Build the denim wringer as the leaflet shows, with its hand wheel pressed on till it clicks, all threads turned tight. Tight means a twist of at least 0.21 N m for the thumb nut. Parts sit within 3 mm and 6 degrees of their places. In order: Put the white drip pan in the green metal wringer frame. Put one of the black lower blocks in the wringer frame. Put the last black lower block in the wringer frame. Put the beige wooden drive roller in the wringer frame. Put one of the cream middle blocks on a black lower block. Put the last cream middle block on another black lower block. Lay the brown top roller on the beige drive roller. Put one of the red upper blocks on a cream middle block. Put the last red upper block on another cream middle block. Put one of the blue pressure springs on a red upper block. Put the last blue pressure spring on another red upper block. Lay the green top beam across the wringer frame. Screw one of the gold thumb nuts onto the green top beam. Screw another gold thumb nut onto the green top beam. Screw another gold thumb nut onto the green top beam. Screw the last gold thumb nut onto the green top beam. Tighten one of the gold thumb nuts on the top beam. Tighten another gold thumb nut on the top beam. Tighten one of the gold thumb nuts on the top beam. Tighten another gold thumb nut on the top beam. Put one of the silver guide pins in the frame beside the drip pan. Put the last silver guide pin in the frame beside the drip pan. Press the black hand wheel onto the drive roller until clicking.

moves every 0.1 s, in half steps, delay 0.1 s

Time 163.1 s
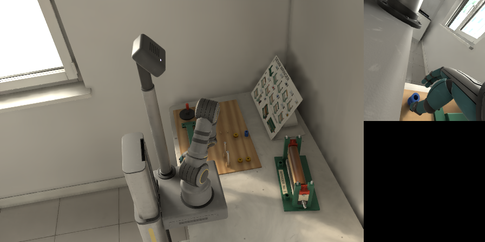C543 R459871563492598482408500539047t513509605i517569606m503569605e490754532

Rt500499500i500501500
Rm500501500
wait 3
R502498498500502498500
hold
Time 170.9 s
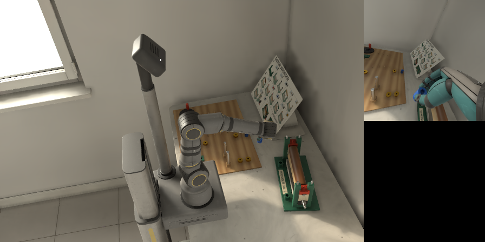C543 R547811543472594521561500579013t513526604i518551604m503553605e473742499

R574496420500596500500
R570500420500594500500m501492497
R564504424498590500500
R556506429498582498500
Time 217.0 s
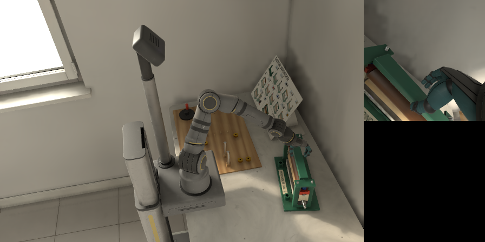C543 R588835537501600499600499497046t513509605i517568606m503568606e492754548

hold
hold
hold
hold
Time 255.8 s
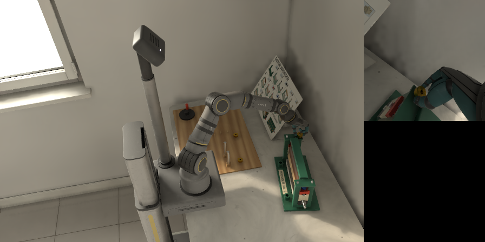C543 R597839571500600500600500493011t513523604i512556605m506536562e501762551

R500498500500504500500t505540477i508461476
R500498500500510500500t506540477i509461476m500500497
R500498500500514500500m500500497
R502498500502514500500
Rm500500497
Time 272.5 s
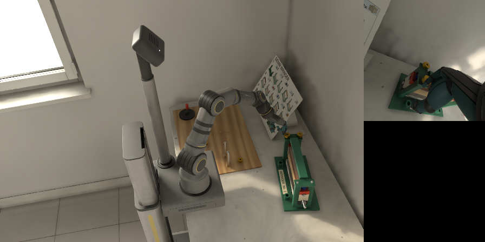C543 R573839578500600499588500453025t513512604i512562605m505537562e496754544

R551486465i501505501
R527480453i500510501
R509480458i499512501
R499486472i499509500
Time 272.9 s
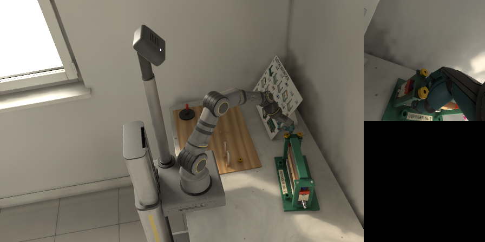C543 R581837574500600500589500454025t513512604i515563605m505537562e499756544

Ri498504500
Ri499500500
Ri499498500
hold
R488498494
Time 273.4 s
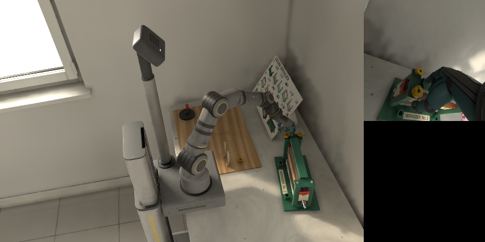C543 R581836572500600500588500453027t513512604i513568605m505537562e498755542

R466500485
R450506487
R450516501502500500500
R466520519
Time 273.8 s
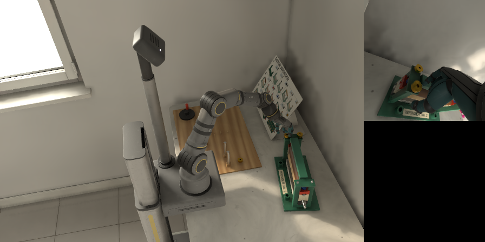C543 R577836571500600500588500453027t513512604i513567605m505537562e496753541

R487516536
R509510544500500500500
R527504549
R525504551
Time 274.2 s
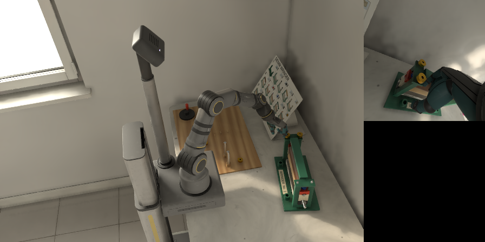C543 R573838574500600500588500452026t513512604i511564605m505537562e495753542

R501504536i502507501
R470502505i501507501
R455498473i500503500
R469498451i499500500
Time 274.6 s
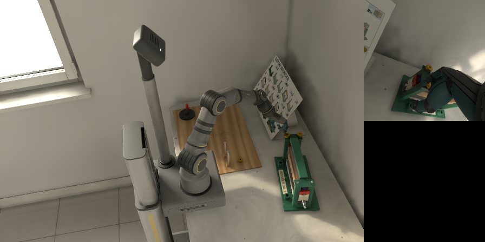C543 R575839581500600500588500453027t513512604i513566605m505537562e496755545

R499498448
R521500468
R528500501
R529500527
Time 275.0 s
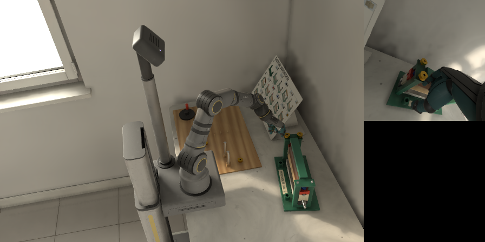C543 R571839574500600500588500453027t513512604i513567606m505537562e493752542

R535500541
R527500543
R499502534i501509500
R470502507i501509500
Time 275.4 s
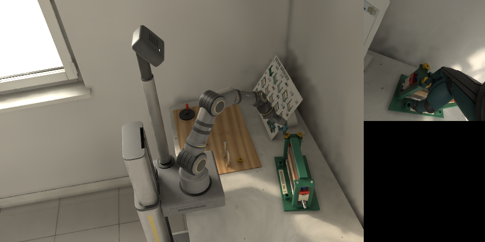C543 R574838578500600500588500453023t513512604i512560605m505537562e497755545

R453500473i501504500
R467498451i500499500
R497498448
R521498470
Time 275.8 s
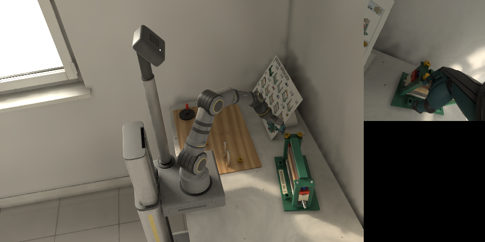C543 R570839577500600500589500454028t513512604i513569605m505537562e493753543

R528500503
R529500527
R535500541
R527500545
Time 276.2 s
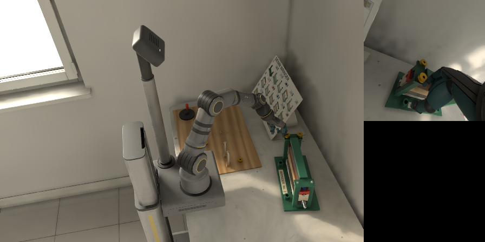C543 R572839574500600500588500453025t513512604i511563605m505537562e495753543

R501502538i501508501
R470502507i501508501
R453498473i500504500
R467498453i499500500
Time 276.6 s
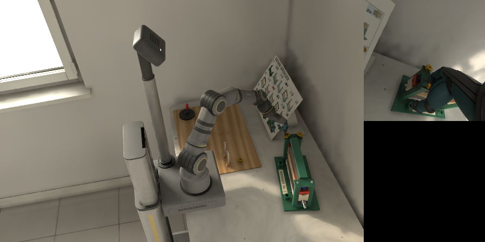C543 R575839581500600500588500453027t513512604i513566605m505537562e496755545

R499500448i499498500
R521500470
R528500501
R527500527
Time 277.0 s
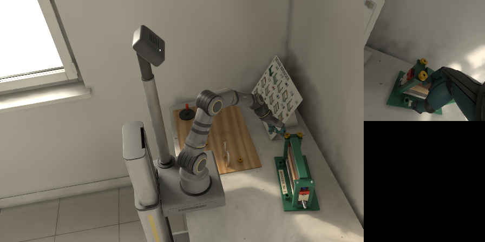C543 R570839574500600500588500453027t513512604i512567605m505537562e493752542

R535500541i501502500
R527500547i502505500
R499502536
R470502507i501509501
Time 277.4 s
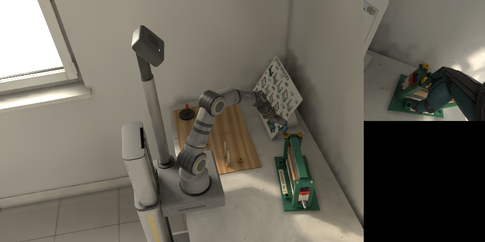C543 R575838579500600500588500453024t513512604i513561605m505537562e496755545

R453500473i500503500
R469498451i499500500
R499498448i499498500
R521500470
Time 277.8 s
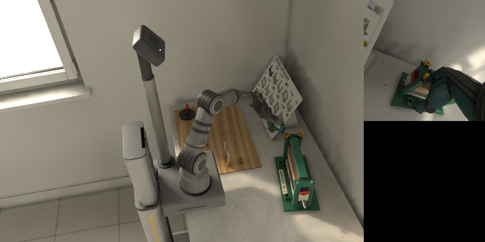C543 R570839577500600500589500453028t513512604i513568605m505537562e493753543

R528500503
R527500527
R533500541
R527500549
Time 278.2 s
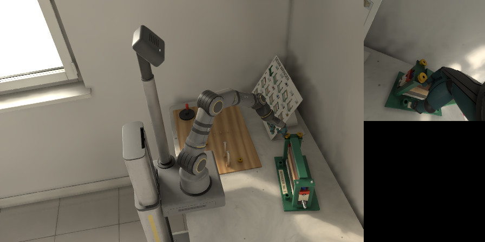C543 R572839574500600500588500452025t513512604i511564605m505537562e494753543

R505500548i502507501
R474504513i501509501
R453500473i500504500
R459498455i499500500
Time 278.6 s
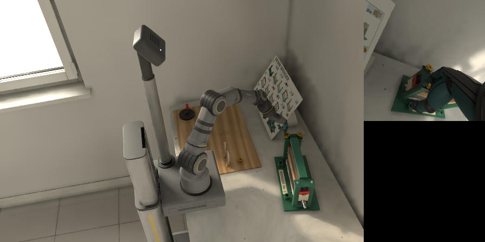C543 R574839581500600500588500453027t513512604i513567606m505537562e496755546

hold
R490500482
Ri500499500
hold
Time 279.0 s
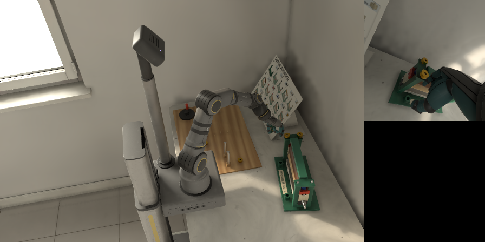C543 R569839575500600500588500453027t513512604i512567606m505537562e492752542

hold
R514498488
R528498483
R534498495
R530500517
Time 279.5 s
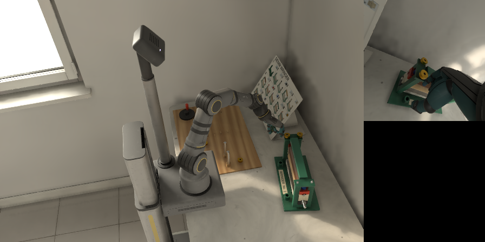C543 R570839574500600500588500453027t513512604i512567606m505537562e492752542

R529500535
R531502543
R513502540500498500500i502506500
R483506526i501508500
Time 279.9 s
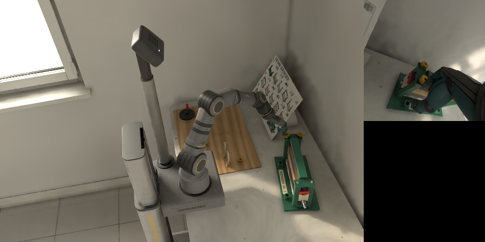C543 R574838577500600500588500453024t513512604i512561605m505537562e496755544

R460500491i501507500
R457498461i500501500
R483498448
R511500456i499498500
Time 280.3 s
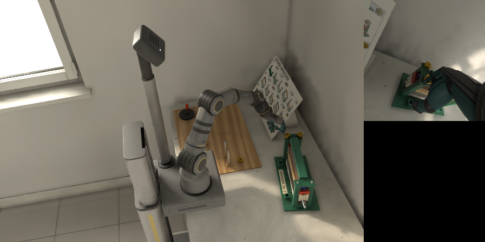C543 R571839579500600500588500453028t513512604i514568605m505537562e494754544

R526500485
R528500515
R529500535
R533500543
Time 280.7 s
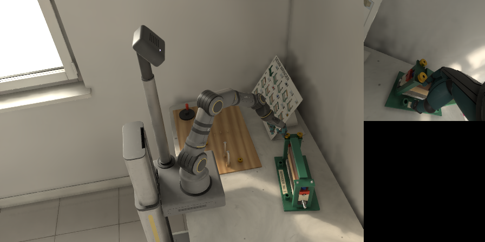C543 R572839574500600500588500453025t513512604i512564605m505537562e494753543

R513502540i501506501
R485504526i501508501
R460502491i501508501
R457498461i500501500
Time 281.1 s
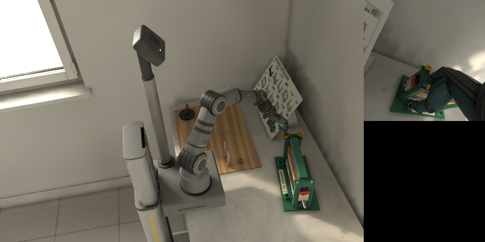C543 R575839580500600500588500453026t513512604i513565605m505537562e496756546

R483498448
R511498456
R526500485i500499500
R528500515i500499500
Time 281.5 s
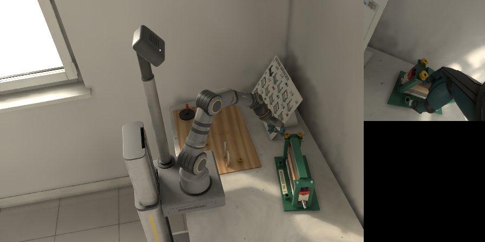C543 R570839575500600500588500453027t513512604i513568605m505537562e493752542

R529500535
R533500543
R513502540i501506500
R485506526i501508500
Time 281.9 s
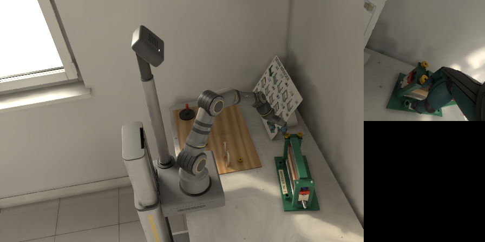C543 R574838577500600500588500453024t513512604i512561605m505537562e495755545

R460502491
R457498461i500501500
R483498448
R511498456
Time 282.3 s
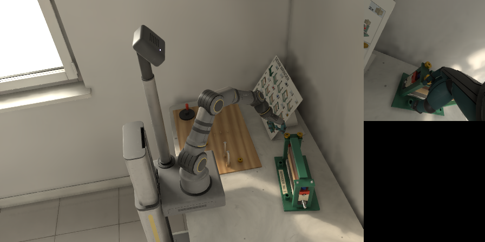C543 R571839579500600500588500453028t513512604i513568605m505537562e494754544

R526500485i500499500
R528500515
R529500535e528522517
R537500541i501503501
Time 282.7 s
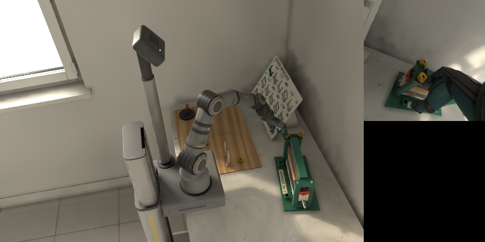C543 R572839574500600500588500453026t513512604i512565605m505537562e494753543

R547494529i501506501
R552488505i501508501
R543486469i500509501
R531488447500492500500
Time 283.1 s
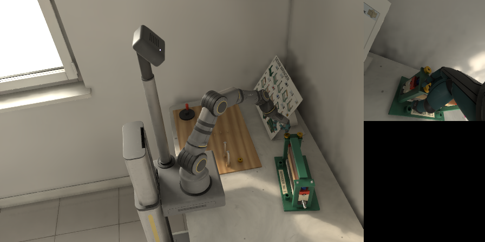C543 R577838579500600500588500453025t513512604i513562605m505537562e498757545

R519496450500458500500i499500500
R511498468500420500500i500498500
R502500486502390500500
R500500496502376500500i500498500
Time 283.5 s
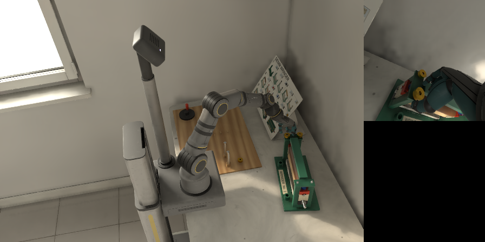C543 R582837573499600500595500469028t513512604i513568606m505537562e498754540

R500498498502378500500
R502498498500382498500
R502498498500384498500
R502496500502378500500
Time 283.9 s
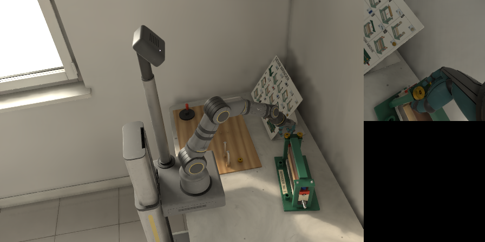C543 R582837572499600499594502535027t513512604i513567606m505537562e500751526

R504492500504374500500
R504486500506370500500
R506488496508394500500e576600412
R504492496506432500500e549572449
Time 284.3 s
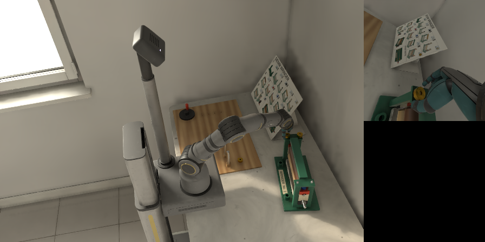C543 R582837572500600497551502586027t513512604i513567606m505537562e513761505

hold
hold
hold
hold
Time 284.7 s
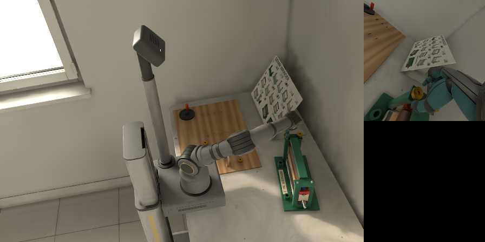C543 R583837572501600500524500597027t513512604i513567606m505537562e519770499

R500504500t500503500i500496500
R498508500t500505500i500495500
R498514500i500494500
R500514500t500504500i500494500
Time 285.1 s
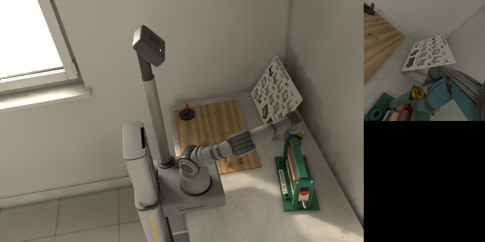C543 R582837572500600500524500597022t513515604i513563606m505537562e519770499

R500512500t500504500i500494500
Ri500493500
Rt499504500i500495500
Rt499504500i500499499
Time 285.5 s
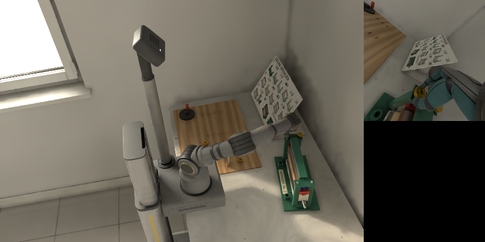C543 R582839572501600500524500597015t513519604i513557606m505537562e520771499

Rt500506499i501490497
Rt502523493i504474490m500500498
Rt505536483i508461479m500500497
Rt505540478i508459474
R500498498t506540478m500500497
R504498496500502500500t503539479
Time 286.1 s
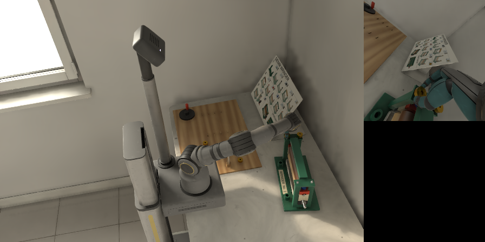C543 R582839572500600500524500597011t513522604i514554605m505537560e520771499

R506498496500512500500t502537480m500500497
R506498496500522500500
R506498496500522500500
Rm500500498
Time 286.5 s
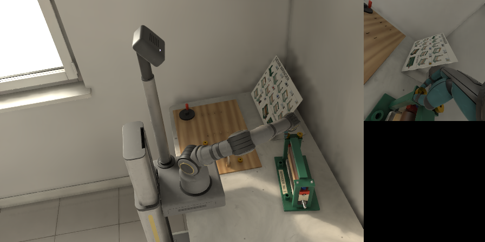C543 R582839572500600500528500596008t516524604i513553605m505537556e519770499

hold
hold
Rt502537479m500500498
hold
R502500498500500500500
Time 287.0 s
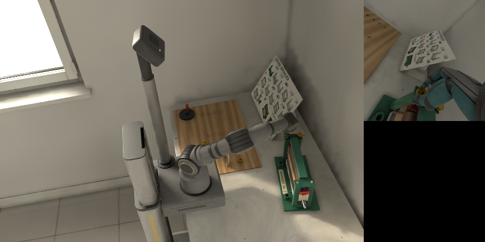C543 R582839573499600500533500594008t515524604i514553605m505537553e518768500

hold
hold
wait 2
R508498496500506498500t502527488i505471485m500501500
R512496494500510498500t500508498i501491498m500501500
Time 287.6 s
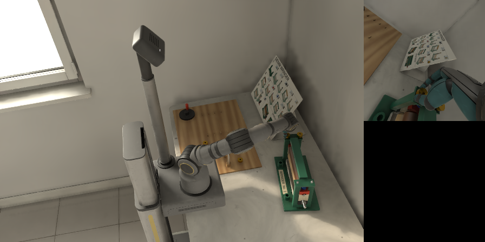C543 R581839573499600500533500594007t514525603i514553605m505537553e518768500

R512496494500514498500t500499500i500501500m500499500
R510498494500518498500t500499500i500501500m500499500
R508498494500520498500t500499499i500501499
R506498496500524500500t499499499i500501499
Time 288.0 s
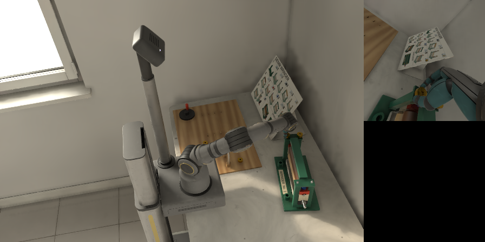C543 R582839572500600500539500592012t515522604i514556605m505537553e517767501

R504498496500528500500t498495500i499505500m500500502
R502498498500528500500t497493500i499508500m500500505
R500498498500522500500t498494501i499508500m500500506
Rt499497501i499503500m500500505
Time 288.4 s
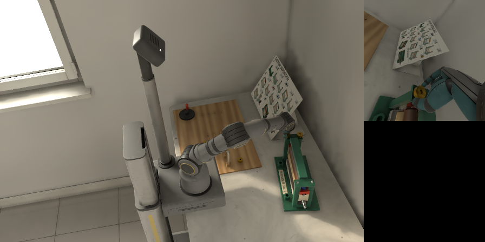C543 R583839572500600500553500585021t513516604i513563605m505537556e515763503

Rm500500504
Rt500501500m500500503
Ri500499500
hold
Rm500500501
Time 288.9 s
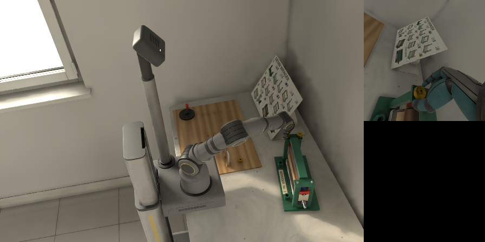C543 R583839572500600500556500583022t513515604i512564605m505536562e513761505

R500500500t500502500i500497500
Rt500504500i500495500
R500502500500502500500t500504500
R500500498500504500500t500504500i500495500
R500500498t500504500i500495500
Ri500495500
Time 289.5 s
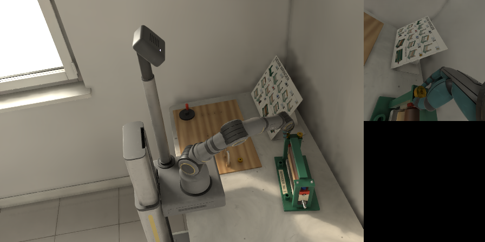C543 R583839572500600500557500582015t513519604i513558605m505536562e513761505

R500500500500502500500t499504500i500499500
Rt499500500i500499500
R500498500500502500500t501515496i503483495m500500499
R500498500500502500500t504531487i506468485m500500497
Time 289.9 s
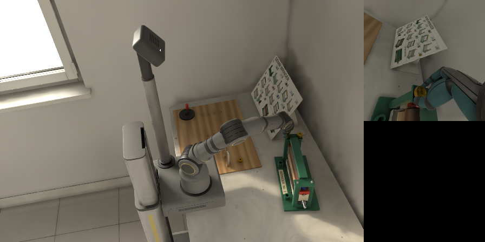C543 R582839572500600500558500582013t513521605i512557606m505536562e513761505

R500498498500504500500t506540478i508460475
R500498498500510500500m500500497
R500498498500514500500t505540477m500500497
R500498500500514500500i508461475
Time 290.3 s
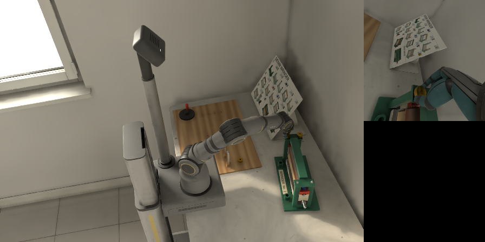C543 R583839572500600500560500580009t513524604i513555605m505536559e512760506

R500498500m500500497
hold
hold
Rt507539478m500500498
hold
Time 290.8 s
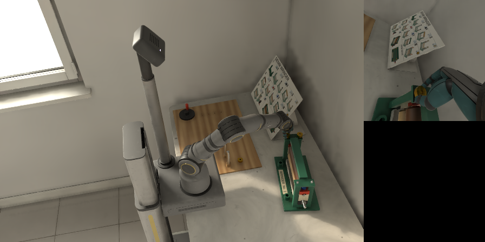C543 R582839572500600500564500577009t512524604i513555605m505537555e511759508

R500498500500506500500
R500498500500520500500m500501499
R500500500500534500500
R500500498500544500500
R500500498498546500500
